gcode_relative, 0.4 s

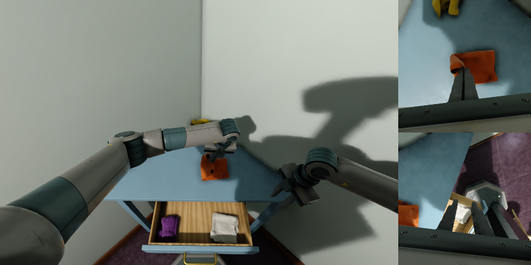R 368 -300 933, -4 13 -99, -97 -24 0, 35. L 580 -64 889, 15 16 -98, 3 -99 -16, 2. Base. Head 0 49. Camera 134 -3 1596, 66 0 -75, 0 -100 0

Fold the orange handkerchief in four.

T2 G91 G1 X0.9 Y-24.7 Z-14.2 A4.1 B-2.2 C0.3 S0.6
